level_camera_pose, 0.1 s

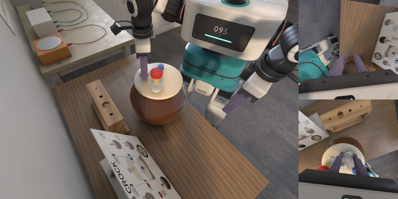R -26 459 493, 0 100 0, -6 0 100, 42. L 268 448 315, -13 99 11, -67 0 -75, 41. Base. Camera 1441, -1 80 60, 100 1 0
R493615373500600500494500600042 L567612329487599511433500425041 B500500500

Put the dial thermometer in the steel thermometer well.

R493615373500600500494500600058
